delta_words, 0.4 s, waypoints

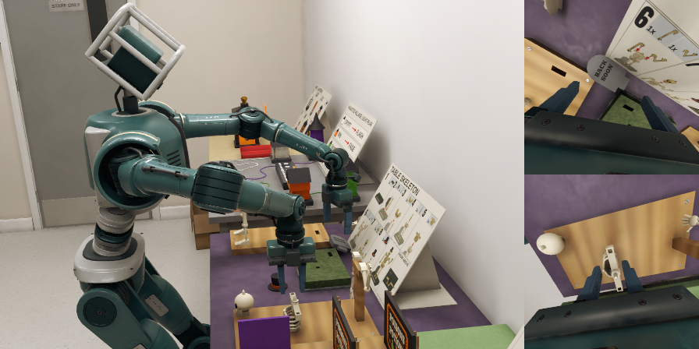R 38 677 1251, 0 100 0, 100 0 9, 36. L 198 688 1666, 0 100 0, 40 0 -91, 110. Base. Camera 775, -2 30 96, 100 5 0

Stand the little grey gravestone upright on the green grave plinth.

R right 0 L right 8 down 45 away 15 cw 20 B500500500
